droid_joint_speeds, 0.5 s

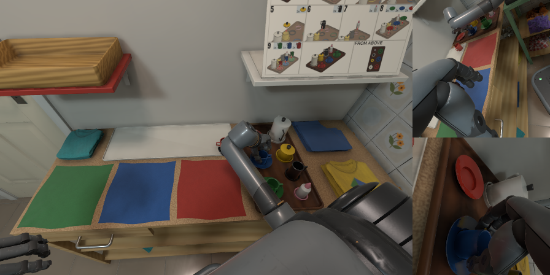R joints -4 13 1 103 -31 -98 44, 402 -455 52, -40 -21 -89, 51 -86 -3, 39, tips 16 17 123, 26 73 125, 6 71 125, -14 43 56. L joints -21 54 27 125 -82 95 117, 312 280 238, 0 0 -100, -17 99 0, 96, tips 17 13 122, 29 -106 123, 6 -107 125, -18 -107 121. Torso joints 666. Base. Head -28 48. Camera 119 -37 660, 59 -31 -74, -47 -88 0

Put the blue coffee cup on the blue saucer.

[0.00, 0.00, 0.00, 0.00, 0.00, 0.00, 0.00, 0.55, -0.003, -0.036, 0.006, 0.002, 0.024, 0.004, 0.000, 0.018, 0.004, 0.000, 0.000, 0.000, 0.00, 0.00, 0.00, 0.00, 0.00, 0.00, 0.00, 0.00, 0.000, 0.000, 0.000, 0.000, 0.000, 0.000, 0.000, 0.000, 0.000, 0.000, 0.000, 0.000, 0.000, 0.000, 0.000, 0.000, 0.00, 0.00]
